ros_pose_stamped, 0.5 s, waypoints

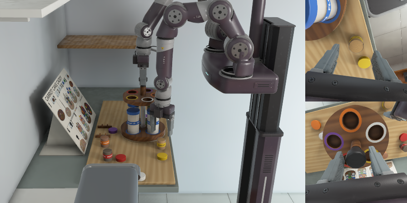R 424 -5 275, 1 1 -100, 2 100 1, 54. L 345 145 97, 1 0 -100, -86 50 0, 70. Base. Camera 436 1548 798, -3 -93 -37, -100 3 1
right_pose: {position: {x: 0.4243, y: -0.0055, z: 0.2754}, orientation: {x: 0.012, y: 1.000, z: 0.003, w: 0.005}}
right_gripper: {position: 0.0542}
left_pose: {position: {x: 0.3452, y: 0.1454, z: 0.0973}, orientation: {x: -0.498, y: 0.867, z: 0.000, w: 0.003}}
left_gripper: {position: 0.0704}
base: {forward: 0.0000, left: 0.0000, turn_left: 0.000}

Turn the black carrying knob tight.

right_pose: {position: {x: 0.4233, y: -0.0053, z: 0.2759}, orientation: {x: -0.518, y: 0.855, z: 0.002, w: 0.005}}
left_pose: {position: {x: 0.3451, y: 0.1454, z: 0.0973}, orientation: {x: -0.498, y: 0.867, z: 0.000, w: 0.003}}
base: {forward: -0.0001, left: -0.0001, turn_left: 0.000}
